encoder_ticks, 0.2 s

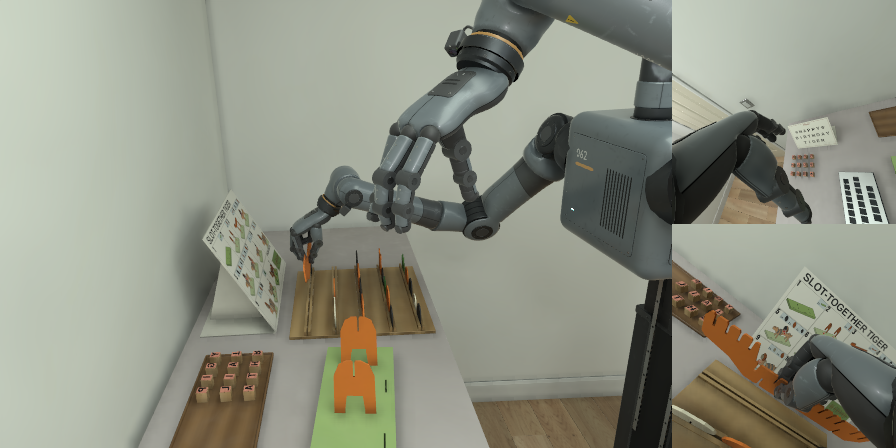R joints 21 31 0 91 25 -75 12, 646 -397 162, 1 0 -100, 99 -10 1, 0, tips 16 39 123, 24 52 125, 6 53 124, -13 38 59. L joints 98 95 -64 95 -95 92 -135, 539 332 533, 0 0 -100, -91 -42 0, 96, tips 17 13 122, 29 -106 123, 6 -107 125, -18 -107 121. Torso joints 770. Base. Camera 686 844 701, -9 -94 -34, -99 11 -4
2292,2405,2052,3081,2328,1198,2189,0,16,39,123,24,52,125,6,53,124,-13,38,59,3159,3133,1322,3128,965,3093,517,96,17,13,122,29,-106,123,6,-107,125,-18,-107,121,770,0,0,2048

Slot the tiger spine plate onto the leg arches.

2305,2389,2031,3152,2302,1126,2238,0,22,68,108,22,32,116,6,41,116,-13,38,59,3159,3133,1322,3128,965,3092,517,96,17,13,122,29,-106,123,6,-107,125,-18,-107,121,770,0,0,2048
